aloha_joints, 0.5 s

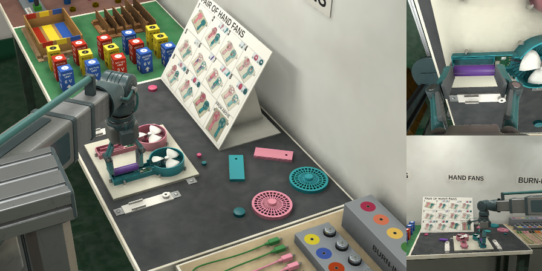R joints 45 81 67 63 0 -81 -45, 465 -408 49, 0 0 -100, 1 -100 0, 64. Torso joints 659. Camera -844 -40 1084, 75 -33 -58, -41 -91 -1
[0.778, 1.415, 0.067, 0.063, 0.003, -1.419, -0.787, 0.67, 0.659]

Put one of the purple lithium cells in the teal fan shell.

[0.777, 1.399, 0.067, 0.064, 0.002, -1.403, -0.804, 0.58, 0.659]
